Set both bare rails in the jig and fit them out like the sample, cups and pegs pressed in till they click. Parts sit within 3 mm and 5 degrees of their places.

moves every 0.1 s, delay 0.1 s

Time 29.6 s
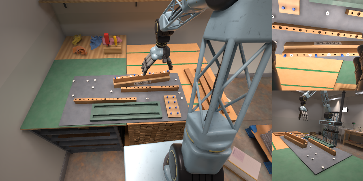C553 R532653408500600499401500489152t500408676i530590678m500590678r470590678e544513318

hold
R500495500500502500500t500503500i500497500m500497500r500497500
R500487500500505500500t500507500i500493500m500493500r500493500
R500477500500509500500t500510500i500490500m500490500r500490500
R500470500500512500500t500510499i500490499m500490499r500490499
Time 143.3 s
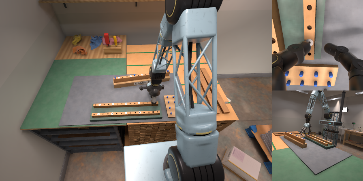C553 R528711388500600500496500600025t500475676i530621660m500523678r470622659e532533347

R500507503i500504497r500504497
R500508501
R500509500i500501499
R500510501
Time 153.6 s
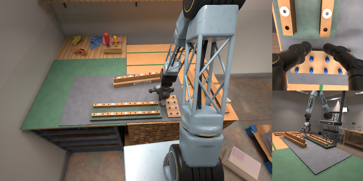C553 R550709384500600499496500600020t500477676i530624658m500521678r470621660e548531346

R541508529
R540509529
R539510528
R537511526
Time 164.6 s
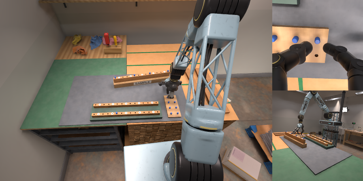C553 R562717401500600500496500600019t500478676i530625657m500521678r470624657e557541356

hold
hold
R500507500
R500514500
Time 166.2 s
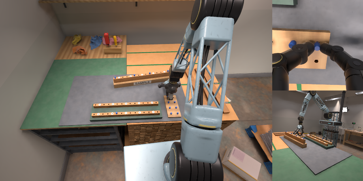C553 R562720401500600500496500600008t500482675i530618663m500514678r470616664e557544358

R470479493i500492506r500492506
R456482491i500492506r500492505
R449486489i500492505m500489496r500492505
R447489489i500492505r500492505
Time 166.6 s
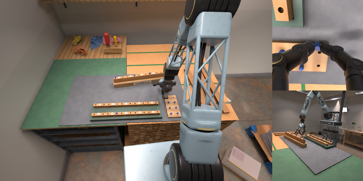C553 R543713397500600500496500600008t500483675i530608670m500514678r470607670e545538353

R447490489r500492505
R447492488i500493504r500492504
R447493488
R446493488
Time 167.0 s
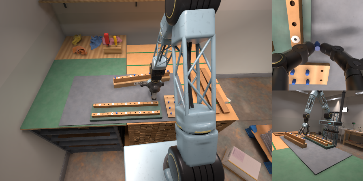C553 R521709392500600500496500600008t500483675i530600674m500514678r470598675e529534348

R446493488i500497501r500496502
R446494488
R447494488
R447494489i500497501
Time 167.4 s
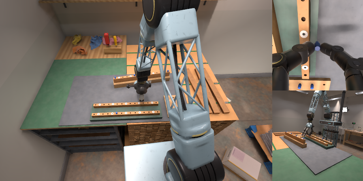C553 R499706387501600500496500600008t500483675i530598675m500514678r470595676e514533342

R446494488
R446496488499500501500
R446497488
R448500488
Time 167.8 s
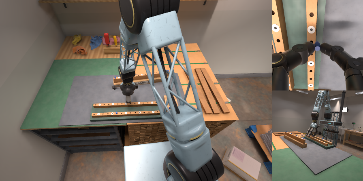C553 R476705383500600499496501600008t500483675i530595676m500514678r470595677e500533336

R450503489
R463508492
R478510496
R492507498
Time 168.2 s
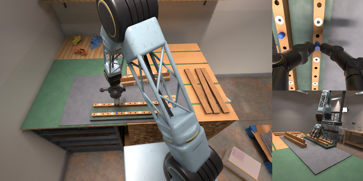C553 R462708380500600499496501600008t500483675i530595676m500514678r470595677e490537333

hold
hold
hold
hold
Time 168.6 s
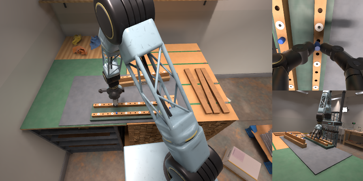C553 R462708380500600500496500600008t500483675i530595676m500514678r470595677e490537334

hold
R500500500
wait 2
R500502501
R500505502
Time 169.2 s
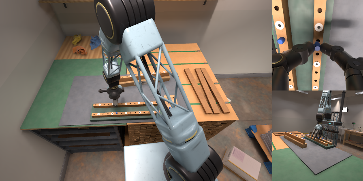C553 R462709380500600500496500600008t500483675i530595676m500514678r470595677e489537334

R500505502
R500504501
R501504499
R501504499
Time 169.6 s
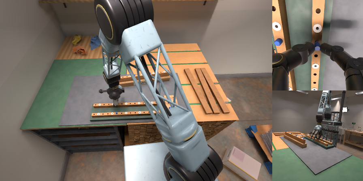C553 R462711380500600500496500600008t500483675i530595676m500514678r470595677e489539335

R500503500
hold
hold
R500504499t500509497i500501499m500485494r500502499
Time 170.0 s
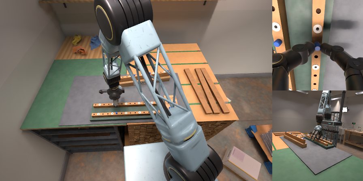C553 R462711380500600500496500600008t500483675i530595676m500514678r470595677e489539336

R500507498t500518492i500504498m500473486r500505497
R500509498t500526487m500461477r500504498
R500510499i500501500r500501499
R501511499i500498501r500498501
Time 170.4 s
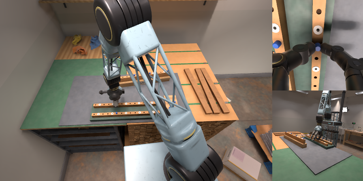C553 R462713380500600500496500600005t500485674i530599674m500514677r470598675e488541337

R501512499i500497502m500461477r500497501
R500510499i500497501
R500509499t500519492i500499501m500470485
R500505499t500506497i500501500m500489496r500501500
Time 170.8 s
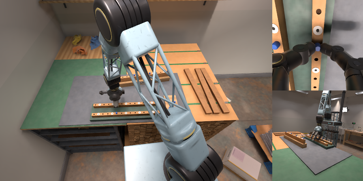C553 R462714381499600500496500600005t500484674i530595676m500513676r470595676e487541337

R500501499t500499500i500502499m500500501
R500500499
Rm500500499
Rt500499500m500500499
Rt500498500m500501499
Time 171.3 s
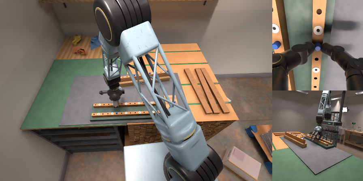C553 R462713380500600500496500600010t500482675i530597675m500516677r470597676e488541336

R500498500
R500489502
R500480504
R500483510i500505498m500501500r500505497
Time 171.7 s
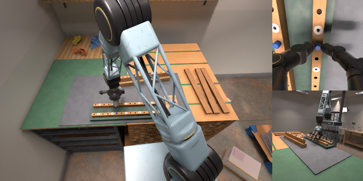C553 R462709381500600500496500600013t500481675i530597675m500517677r470597676e489538335

R500492515t500498501i500515491m500502501r500516491
R500500515500500499500i500516490m500503501r500517490
R500504510t500497501i500516489r500516490
R500507503i500512491m500502501r500514490
